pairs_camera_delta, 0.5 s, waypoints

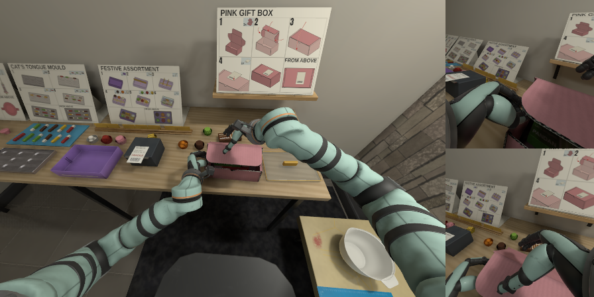R 12 -24 485, -61 53 59, 6 -71 70, 73, tips 13 -4 105, 18 83 106, 4 82 105. L -59 32 568, 56 -16 81, 71 59 -38, 4, tips 15 -32 104, 18 -50 106, 4 -45 105. Base. Head 4 42. Camera 558, -1 -65 -76

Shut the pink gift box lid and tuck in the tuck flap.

R: position x=-21 y=+19 z=+24 rotation rx=-1.5 ry=+1.2 rz=+1.3 grip=-1 thumb thumb_x=+0 thumb_y=+0 thumb_z=+0 index index_x=+0 index_y=-1 index_z=+0 middle middle_x=+0 middle_y=+1 middle_z=+0 | L: position x=+0 y=+0 z=+1 rotation rx=+0.0 ry=+0.1 rz=+0.1 grip=-1 thumb thumb_x=-1 thumb_y=+0 thumb_z=+1 index index_x=+0 index_y=+2 index_z=+0 middle middle_x=+0 middle_y=+1 middle_z=+0 | base forward=+0 left=+0 turn_left=+0.0
